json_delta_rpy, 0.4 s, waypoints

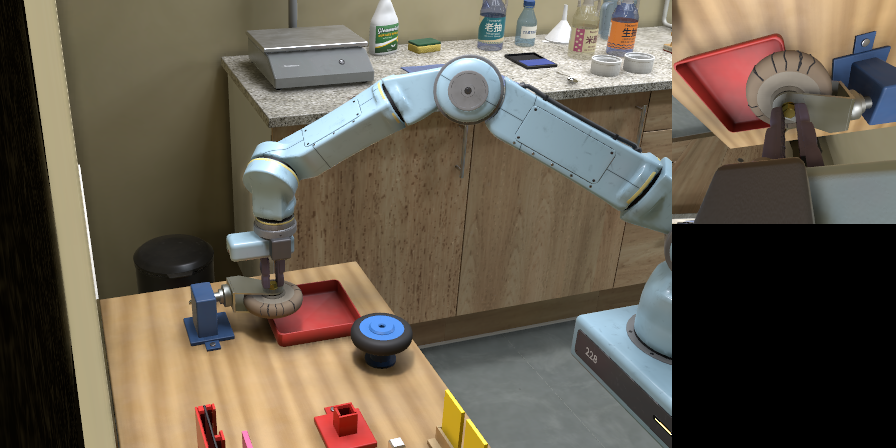R 625 -324 101, 0 0 -100, 100 -1 0, 12. Base. Camera 904 829 795, -28 -85 -45, -95 31 2

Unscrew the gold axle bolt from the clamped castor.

{"arm": {"position": {"x": 0.5, "y": -2.9, "z": -1.0}, "rotation": {"roll": -0.1, "pitch": 0.0, "yaw": 30.6}, "grip": 0.00}, "base": {"forward": -0.1, "left": 0.0, "turn_left": 0.0}}
